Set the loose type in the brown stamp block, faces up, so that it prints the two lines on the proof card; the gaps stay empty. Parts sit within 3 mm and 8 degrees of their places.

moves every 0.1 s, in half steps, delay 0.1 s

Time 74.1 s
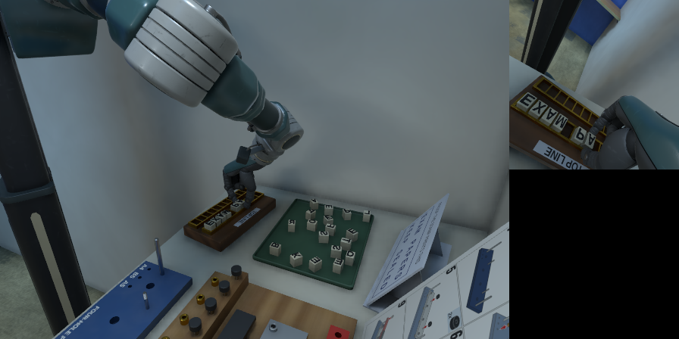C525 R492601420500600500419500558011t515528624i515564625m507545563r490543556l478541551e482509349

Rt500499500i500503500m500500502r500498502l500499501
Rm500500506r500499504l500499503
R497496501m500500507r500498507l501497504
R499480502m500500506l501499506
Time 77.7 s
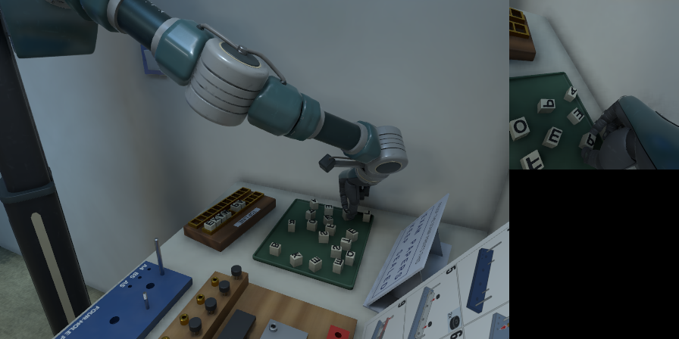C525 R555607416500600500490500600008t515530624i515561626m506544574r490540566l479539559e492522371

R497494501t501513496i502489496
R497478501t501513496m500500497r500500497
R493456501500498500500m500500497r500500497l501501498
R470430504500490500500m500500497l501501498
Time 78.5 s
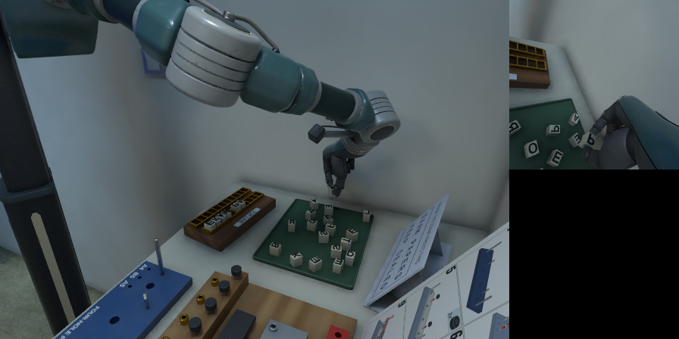C525 R536589418501600500464500593006t515532624i515561626m506544567r490540559l479540553e488510355

R363480519500446500500
R361492518499446502500
R361500518499446502500m500501498r499501499l500501499
R368510517499448502500
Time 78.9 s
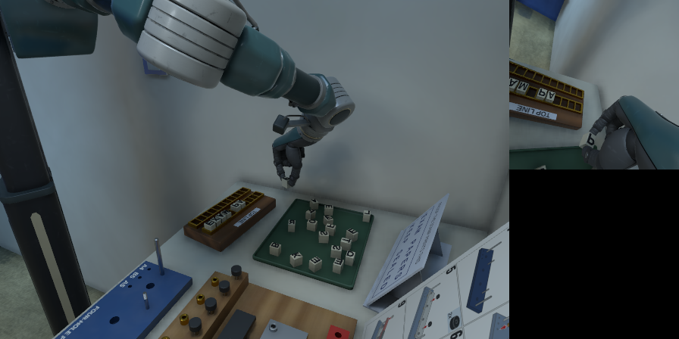C525 R509587422501600500433501574007t515532624i515561625m506545564r490541557l479541552e485504349

R383518516500450500500
R415530512500464500500m500500499r500502499l500501499
R448536507499480502500
R477532503501492503500
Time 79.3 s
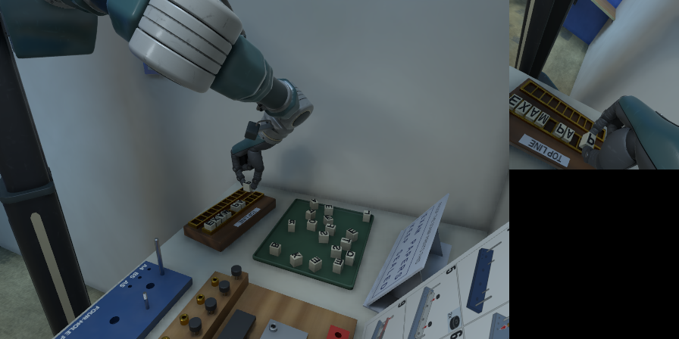C525 R495592423501600500418501558007t515532624i515561625m506545563r490543556l478542551e484507349

R490522501
R497510501500500500500
hold
hold
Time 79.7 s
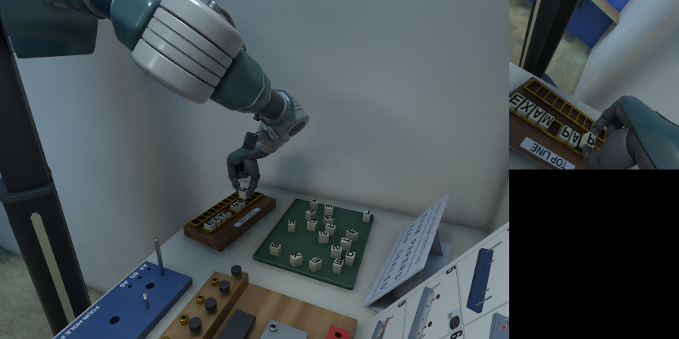C525 R494595424500600500418500557007t515532624i515561625m506545563r490543556l478542551e484509350

hold
R500508500
R500516500500502500500
R497518501
R497514501
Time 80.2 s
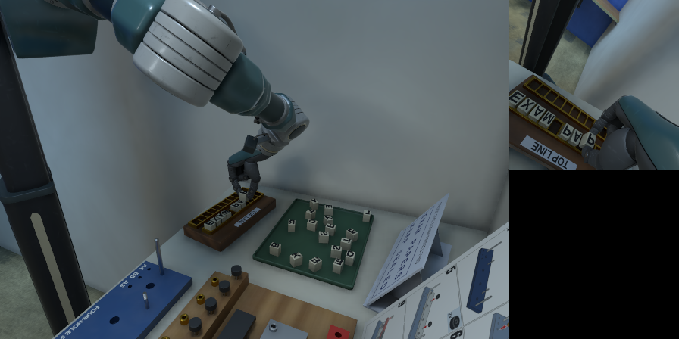C525 R494598423499600500418500558007t515532624i515561625m506545563r490543556l478542551e484510351

R499510502
R498510503
R498508503
R497506501
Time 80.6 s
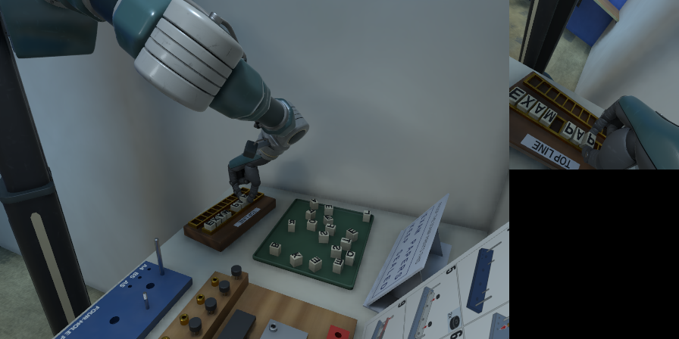C525 R494600424499600500418500558007t515531624i516561625m506545563r490543556l478542551e484512352

hold
hold
hold
R497502501
Rt501509498i502491497
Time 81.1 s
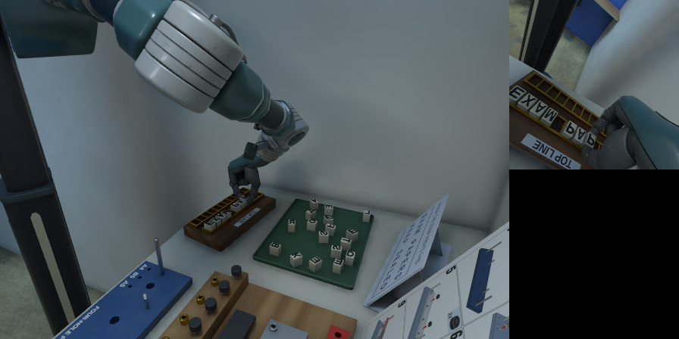C525 R494600424500600500418500558007t515531624i515561625m506545563r490543556l478542551e484512352

R497502501t500503499i500497499
Rt500499500i500501500
Rt500499500
Rt500498500i500502500
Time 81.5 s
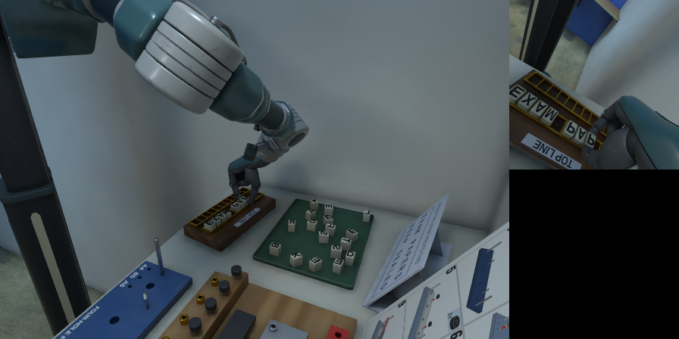C525 R494601424500600500418500558009t515530624i516563626m506545563r490543556l478542551e484512352

Rt500498500i500502500
Rt500497500i499503500
Ri499504500m500500502r500499501l500499501
Rr500499502
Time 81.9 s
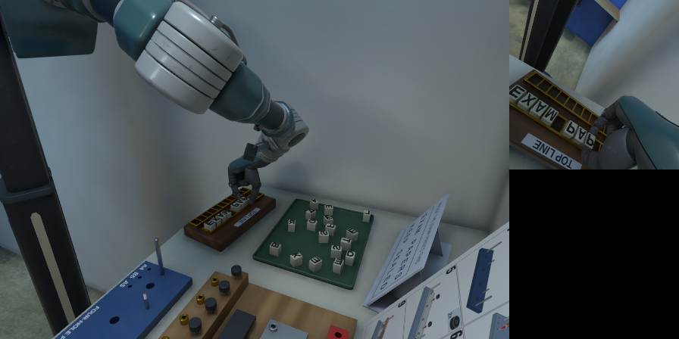C525 R494601424500600500418500558013t515527624i515566626m506545563r490543556l478542551e484512352

Ri500502500m500499507r500498506l501498505
R498496499m500497506r500499504l501499504
R498476499m500499507r500499507l501499506
R502456492498496499500m500501504r500499505l500499504
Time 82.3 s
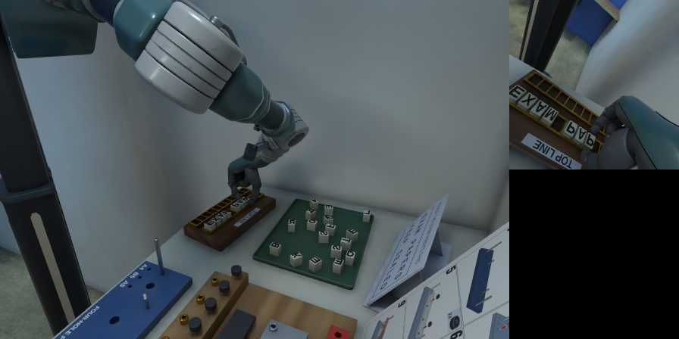C525 R494599424499600500418500558014t515527624i515568626m506543570r490541562l479540556e484511351

R525446464495472502500m500501504l500499504
R548452431488446505500l500500502
R569468406483428506500r500500501
R576486394476420505500
